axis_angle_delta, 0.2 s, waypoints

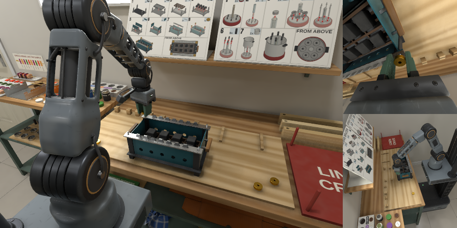R 483 71 157, 0 0 -100, 25 97 0, 27. Base. Camera -120 -298 560, 79 32 -52, 36 -93 -3

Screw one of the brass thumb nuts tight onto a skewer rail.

position: -0.1 0.0 -0.8; gripper: 1.6
base: 0.0 0.0 0.0
